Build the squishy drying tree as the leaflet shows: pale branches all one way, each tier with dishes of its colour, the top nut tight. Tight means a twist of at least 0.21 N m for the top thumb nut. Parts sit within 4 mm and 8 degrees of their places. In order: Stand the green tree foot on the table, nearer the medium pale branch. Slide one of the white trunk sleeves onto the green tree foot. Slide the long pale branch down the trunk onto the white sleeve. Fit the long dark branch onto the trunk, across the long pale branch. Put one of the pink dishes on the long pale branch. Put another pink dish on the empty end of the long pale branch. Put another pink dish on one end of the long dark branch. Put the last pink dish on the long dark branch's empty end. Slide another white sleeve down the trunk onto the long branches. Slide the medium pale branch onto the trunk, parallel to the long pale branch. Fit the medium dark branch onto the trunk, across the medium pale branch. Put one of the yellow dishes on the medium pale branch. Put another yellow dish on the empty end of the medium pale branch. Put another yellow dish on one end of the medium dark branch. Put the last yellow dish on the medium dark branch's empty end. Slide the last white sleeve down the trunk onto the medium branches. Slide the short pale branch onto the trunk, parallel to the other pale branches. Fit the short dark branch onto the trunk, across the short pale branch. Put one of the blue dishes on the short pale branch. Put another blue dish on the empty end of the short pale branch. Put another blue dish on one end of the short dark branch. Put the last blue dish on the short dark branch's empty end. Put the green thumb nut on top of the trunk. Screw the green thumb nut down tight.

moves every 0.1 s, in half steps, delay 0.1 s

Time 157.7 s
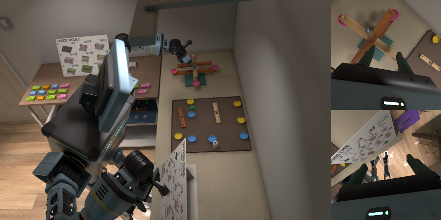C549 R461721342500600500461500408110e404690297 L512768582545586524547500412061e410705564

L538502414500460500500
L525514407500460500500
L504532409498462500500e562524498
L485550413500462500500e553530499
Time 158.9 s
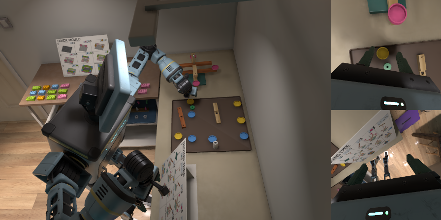C549 R461721342500600500461500408110e404690297 L504798540515586548595500469061e444717561

L493510496
hold
hold
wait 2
L504514501
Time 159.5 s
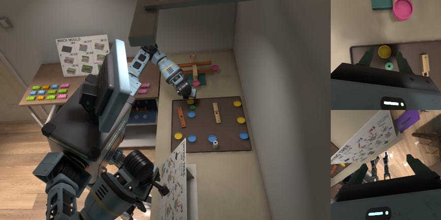C549 R461721342500600500461500408110e404690297 L503799539514586548596500471061e445718561

L505530503
L504546503500498500500
L502556502
L500552502
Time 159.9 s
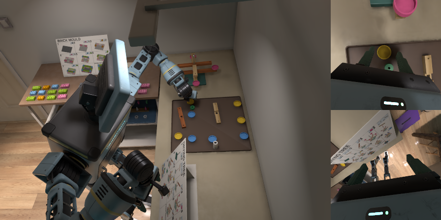C549 R461721342500600500461500408110e404690297 L504805540514587548596500472061e448720560

L500536500
L500518500
L500508500
hold
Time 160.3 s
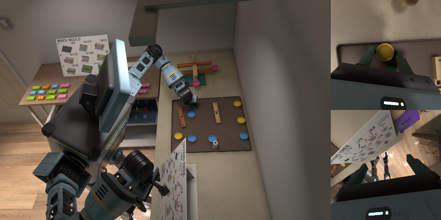C549 R461721342500600500461500408110e404690297 L504814540514586548596500472061e451723559

hold
L500500500500500500478
hold
hold
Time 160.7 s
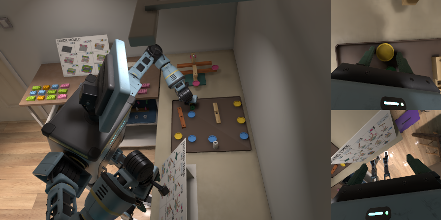C549 R461721342500600500461500408110e404690297 L504814540514587548596500472056e451723559

hold
hold
hold
L500484500
L500466500
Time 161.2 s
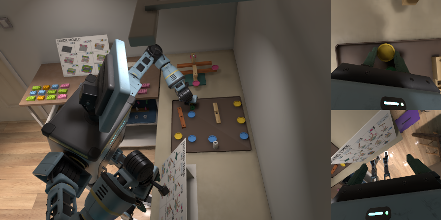C549 R461721342500600500461500408110e404690297 L504814540514587548596500472047e451723559

L503440505
L509418514
L515406527e458470514
L520404541e452474515
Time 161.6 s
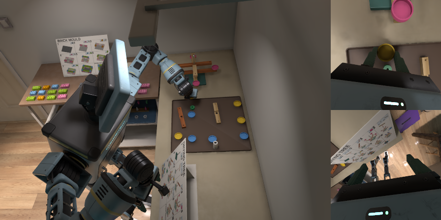C549 R461721342500600500461500408110e404690297 L505799542514586548596500472047e446718561

L526410552500500500500
L527418557
L526428554
L521444549
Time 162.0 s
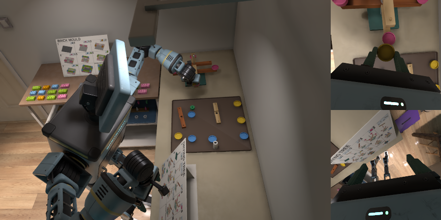C549 R461721342500600500461500408110e404690297 L510780553514587548596500472047e438713563

L516460540
L512472531
L507484518
L502494509
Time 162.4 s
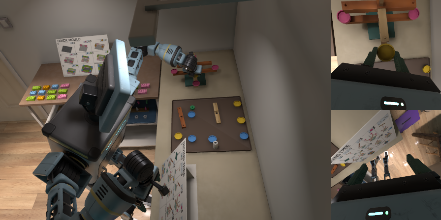C549 R461721342500600500461500408110e404690297 L513772561514587548596500472047e435711563

L502498502
hold
hold
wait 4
L502500513
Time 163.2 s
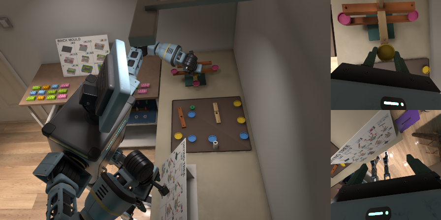C549 R461721342500600500461500408110e404690297 L514771562515587548596500472047e435711563

L503500527
L501502543
L505504548
L503510537
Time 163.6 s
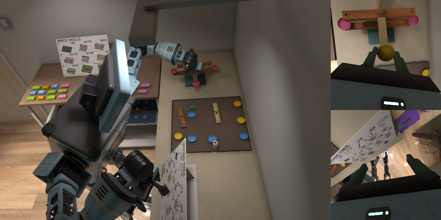C549 R461721342500600500461500408110e404690297 L514771568514587548596500472047e434710563

L502516521
L500518508
L500516502
L500516500
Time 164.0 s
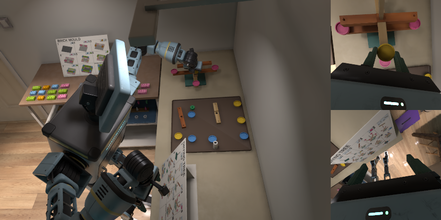C549 R461721342500600500461500408110e404690297 L514775572515586548596500472047e433710563

L500516500500500502500e504510501
L500516500
L500514500
L500510500
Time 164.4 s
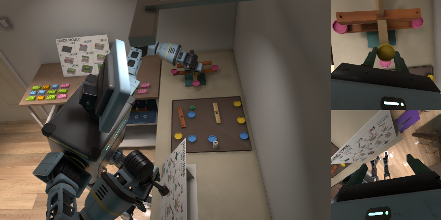C549 R461721342500600500461500408110e404690297 L515778572514587548596500472047e434712563

hold
hold
hold
L500496500
L500494500500500500515
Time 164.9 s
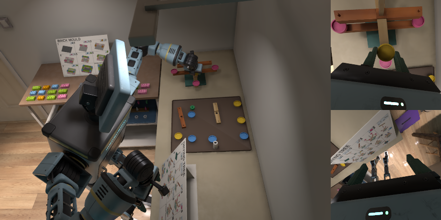C549 R461721342500600500461500408110e404690297 L515779572514587548596500472047e435712563

hold
hold
hold
hold
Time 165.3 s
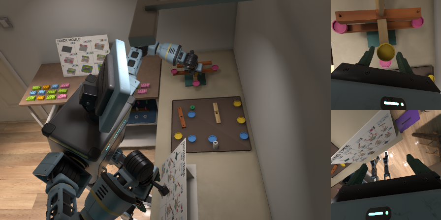C549 R461721342500600500461500408110e404690297 L515778572514587548596500472062e434712563

hold
L497488493
L497474483
L504466468500502500500
L515468456498508500500
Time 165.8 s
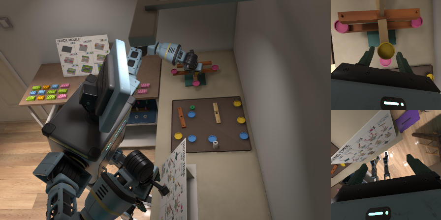C549 R461721342500600500461500408110e404690297 L514776571514587548596500471062e434711563

L543484439498518500500
L569502430498526502500
L586520430498532502500
L593528435498534500497
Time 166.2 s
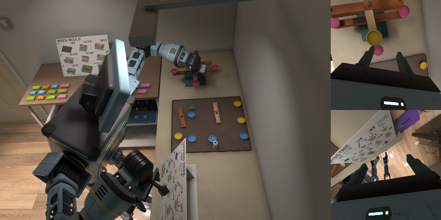C549 R461721342500600500461500408110e404690297 L523772558519587545592500460062e441714562

L595532442500536500500
L597536446500536500500
L596542450500538498500
L597546454500538498500
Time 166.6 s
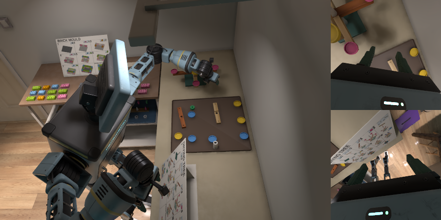C549 R461721342500600500461500408110e404690297 L543779545529588537578501438059e457724556

L597548456500538498500e562536455
L594550458500538498500
L585548462501536496500
L570548467500534498500
